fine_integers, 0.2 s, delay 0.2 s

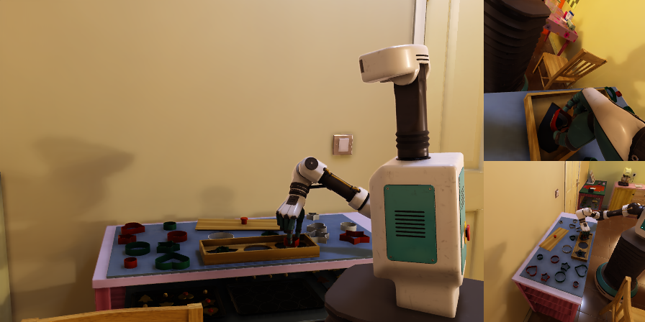R 423 -340 51, 0 0 -100, 5 100 0, 26, tips 14 19 124, 15 74 126, 7 44 66, -10 42 59, -22 40 54. Base. Camera -116 999 532, 47 -87 -16, -88 -48 0
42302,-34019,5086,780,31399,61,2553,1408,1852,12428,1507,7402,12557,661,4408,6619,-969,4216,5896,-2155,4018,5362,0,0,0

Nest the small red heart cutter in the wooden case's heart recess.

42296,-33968,3938,774,31402,59,1061,1418,2343,12359,1514,6866,12435,659,4409,6609,-983,4144,5952,-2130,4019,5352,4,4,1
